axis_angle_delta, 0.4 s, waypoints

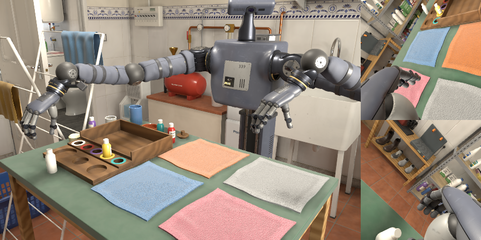R 801 -329 147, 10 -7 -99, 99 14 9, 52, tips 15 13 125, 21 80 125, 3 81 126, -12 81 122, -28 83 110. L 380 281 192, 0 0 -100, -77 64 0, 96, tips 15 12 123, 21 -106 124, 4 -106 125, -13 -107 122, -28 -104 102. Base. Camera 1237 634 507, -73 -61 -32, -64 77 -1

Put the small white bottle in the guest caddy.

right position: -1.1 0.5 -0.4; rotation: 0.41 0.50 -0.76 10.1; thumb: 0.0 0.0 0.0; index: 0.0 0.0 0.0; ring: 0.0 0.1 0.0; little: 0.0 0.0 0.0
left position: 0.0 0.0 0.0
base: 0.0 0.0 0.0
